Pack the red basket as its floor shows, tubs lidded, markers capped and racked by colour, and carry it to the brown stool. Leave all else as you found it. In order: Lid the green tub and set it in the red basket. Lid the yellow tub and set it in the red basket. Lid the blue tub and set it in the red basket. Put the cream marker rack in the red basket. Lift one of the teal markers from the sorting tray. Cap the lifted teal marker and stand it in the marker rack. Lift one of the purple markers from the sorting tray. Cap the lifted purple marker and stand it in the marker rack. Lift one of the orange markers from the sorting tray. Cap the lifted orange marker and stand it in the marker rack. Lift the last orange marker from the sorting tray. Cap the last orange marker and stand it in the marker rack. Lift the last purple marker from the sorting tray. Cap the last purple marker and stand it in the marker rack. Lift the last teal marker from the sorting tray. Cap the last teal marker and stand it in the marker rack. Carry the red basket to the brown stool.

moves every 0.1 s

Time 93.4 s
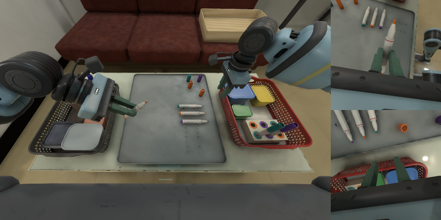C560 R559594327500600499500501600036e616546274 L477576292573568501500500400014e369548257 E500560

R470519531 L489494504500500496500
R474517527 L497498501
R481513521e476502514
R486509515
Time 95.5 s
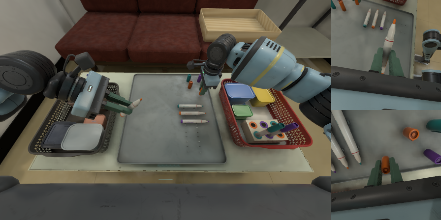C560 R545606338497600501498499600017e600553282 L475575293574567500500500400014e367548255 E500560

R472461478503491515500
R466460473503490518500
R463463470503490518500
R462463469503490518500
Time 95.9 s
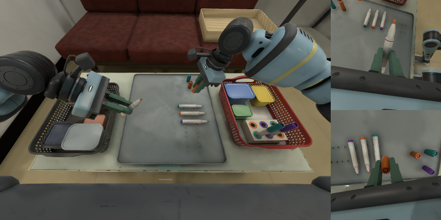C560 R531589327473596504486491599017e607551279 L475575293574567500500500400014e367548255 E500560

R462463469503490517500
R463463469503491516500e501498500
R464463469503491515500e499496502
R464462470502492514500
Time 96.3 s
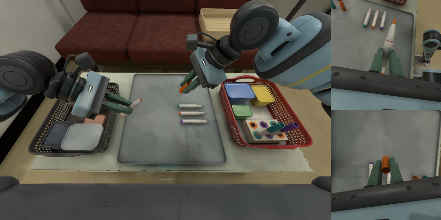C560 R517575315452588504476482596017e608550279 L475575293574567500500500400014e367548255 E500560

R464462470502493513500
R465464470502494511500
R468466472502495508500
R470473476501496506500
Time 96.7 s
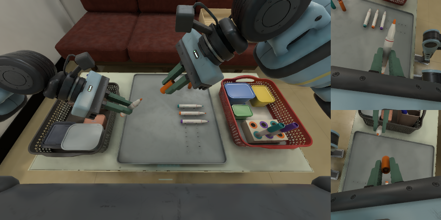C560 R500556301436577501470473592017e602548283 L475575293574567500500500400014e367548255 E500560

R472482480501497505500
R477495487
R482504493e488499505
R490505498
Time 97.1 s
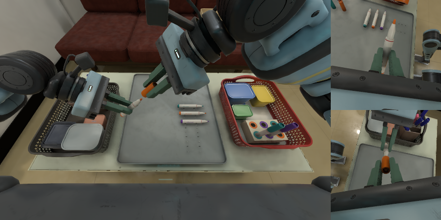C560 R489553294433574500469471591017e594547287 L475575293574567500500500400014e367548255 E500560

hold
hold
hold
hold
R501505501
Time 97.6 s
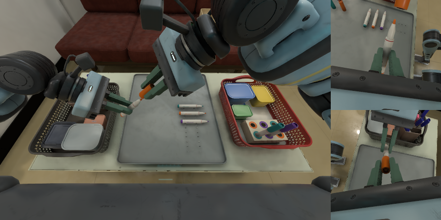C560 R488554294433574500469471591017e594547287 L475575293574567500500500400014e367548255 E500560

R502509503
R500509502
R497507501
R492508500
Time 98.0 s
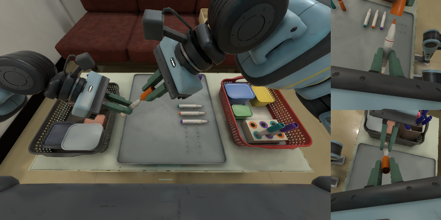C560 R488557295433574500469471591017e594549286 L475575293574567500500500400014e367548255 E500560

R489511500
R489512500
R489512500
R490511500 L502498500
